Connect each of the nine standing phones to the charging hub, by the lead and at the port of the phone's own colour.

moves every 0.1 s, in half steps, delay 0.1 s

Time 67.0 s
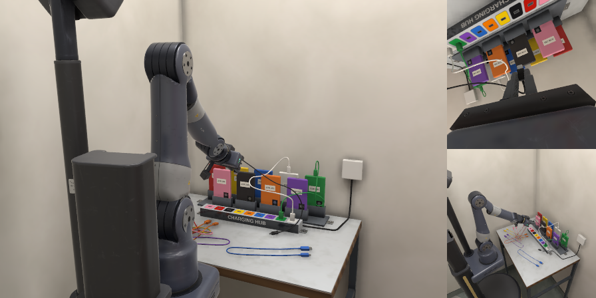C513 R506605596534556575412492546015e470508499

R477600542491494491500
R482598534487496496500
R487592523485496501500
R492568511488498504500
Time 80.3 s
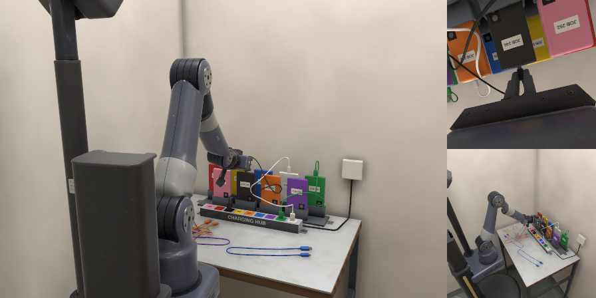C513 R518605621540540583410500543012e478517523

R499528498
R498528496
R499526498
R499518498
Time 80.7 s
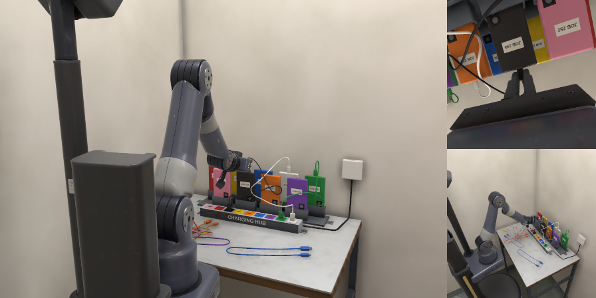C513 R518606621540539583410500543012e478517524

R499508498
R499502498
R500496500
hold
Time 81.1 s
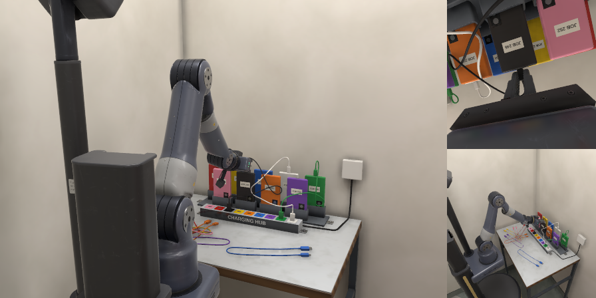C513 R518606621539541582410500543012e478517522

hold
R501496497
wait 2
R501496497500500500510
R499496498500500500508
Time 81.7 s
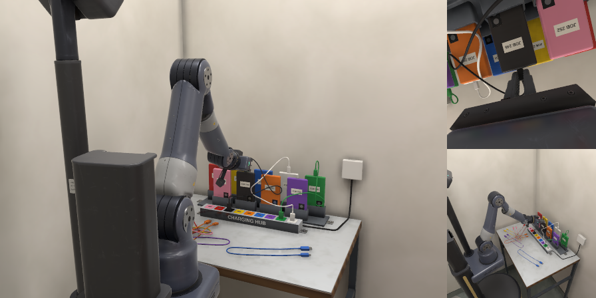C513 R518606621539542582410500543012e478516522

hold
hold
R500500496500500500503
R493492483
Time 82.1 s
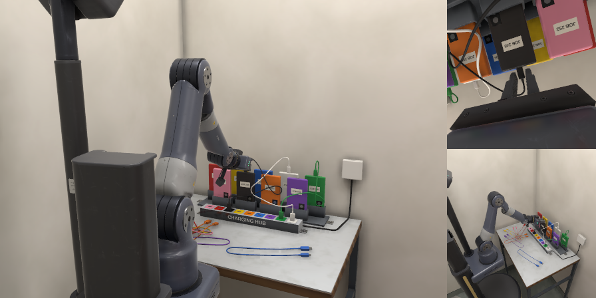C513 R518605621539542582410500543020e478516522

R485482467
R476474445
R469470428496498497500
R465476412484488490500
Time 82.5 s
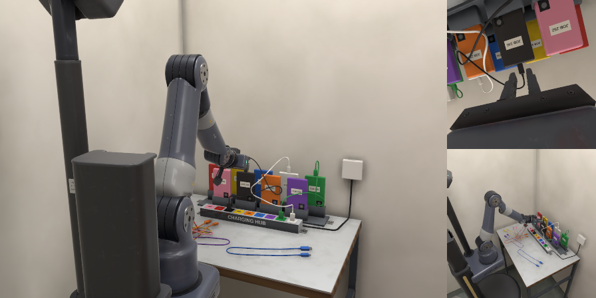C513 R514602612539542582410500543023e474511510

R466488405471476484500
R472498408464470478500
R479504421461470477500
R490506442467478481500
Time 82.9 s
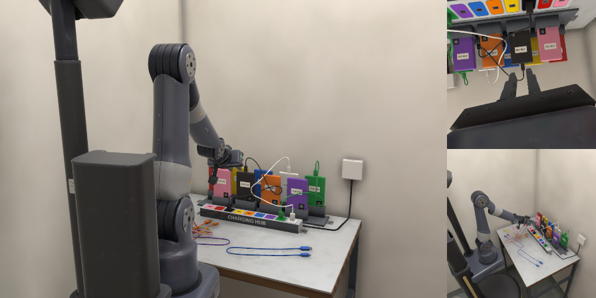C513 R507599592532555577405521524023e467507490

R500506462476484485500
R502506470480486488500
R501506472482486491500
R507508467477482487500
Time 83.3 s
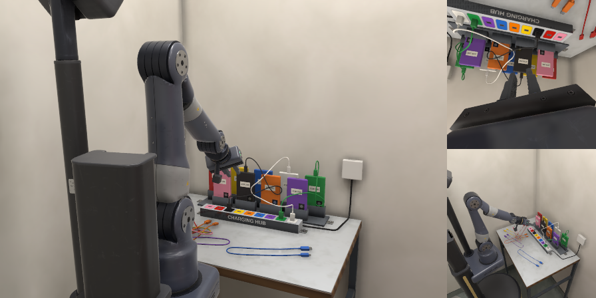C513 R506601584529565570406534507023e465506484

R521516458467476481500
R534520453460470476500
R541522458459468474500
R546524467458468472500
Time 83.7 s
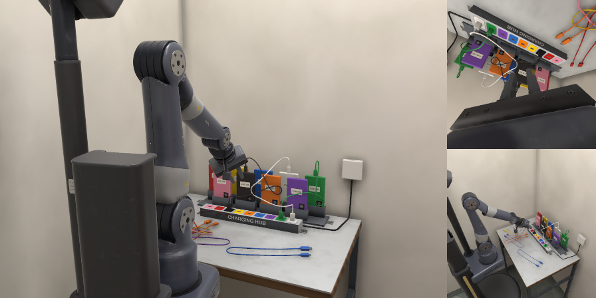C513 R511604575527577558414547479023e465506484

R549524472457470473500
R551524476456472471500
R550522479457472470500
R549522477457470470500
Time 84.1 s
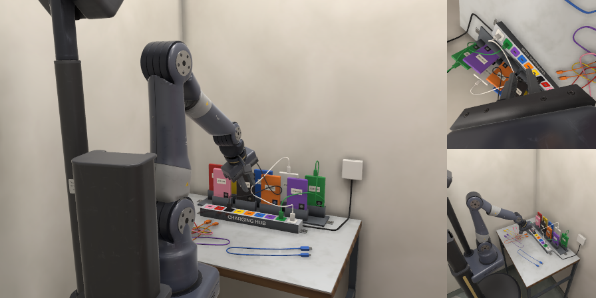C513 R522609569534586538434551445023e469507491

R550524474457470473500
R550524470457470473500
R547524464459470474500
R546526458459470474500
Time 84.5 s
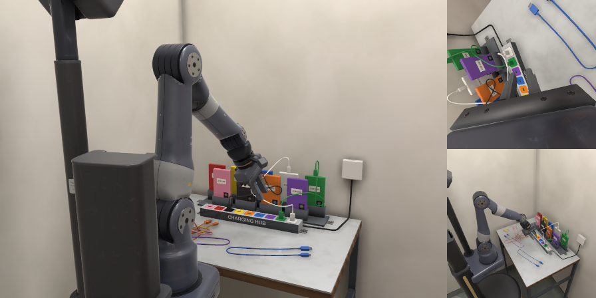C513 R532615563545587519459539417023e474508499

R544526450457470473500
R542528442457470473500
R543534430459470474500
R542544433466474477500
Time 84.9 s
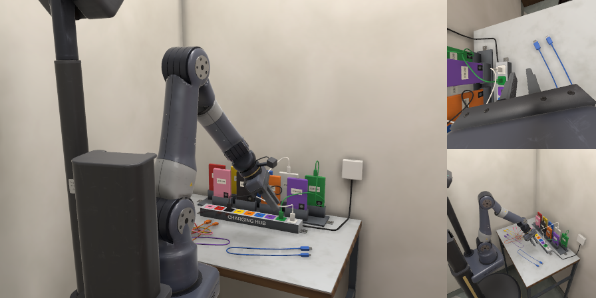C513 R542621552560580504486515402023e479510504

R539558446476482485500
R529560465489492492500
R517548485496498497500
R507532496
